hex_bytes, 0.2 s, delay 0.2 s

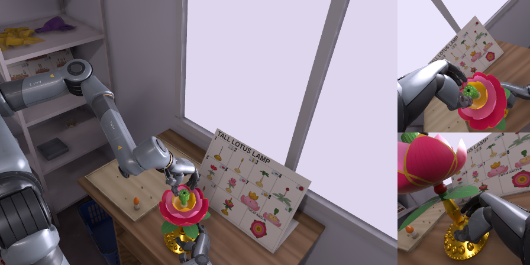R 1 987 703, -60 42 68, 68 -17 71, 48, tips 18 16 123, 27 79 124, 6 81 124, -13 40 64. L -9 770 720, 0 100 0, -78 0 -63, 39, tips 17 -19 123, 26 -75 125, 6 -75 124, -13 -40 67. Base. Camera 1034, 3 60 80, 100 -5 0

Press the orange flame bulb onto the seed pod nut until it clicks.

7948116A68027EB7FD9868018737FE7FC79480080079E7FE80080080060488F87A8027FC88B911800800800800800800800800800800800800800800800
